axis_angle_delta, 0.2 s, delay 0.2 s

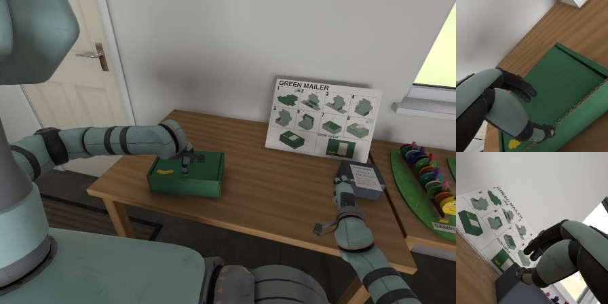R 541 -479 843, 82 -17 -55, 55 1 83, 21, tips 13 23 104, 18 56 105, 4 57 105. L 529 -16 878, 7 0 -100, -100 -6 -7, 48, tips 13 -9 104, 18 -69 105, 4 -70 105. Base. Camera 10 -191 1323, 81 8 -58, 12 -99 3

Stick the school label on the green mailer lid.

right position: -0.4 -7.3 -0.6; rotation: 0.15 -0.41 -0.90 17.9; gripper: 2.0; thumb: 0.0 0.0 0.0; index: 0.0 -0.1 0.0; middle: 0.0 -0.2 0.0
left position: 0.0 0.0 0.0; gripper: 4.8; thumb: 0.0 0.0 0.0; index: 0.0 0.0 0.0; middle: 0.0 0.0 0.0
base: 0.0 0.0 0.0
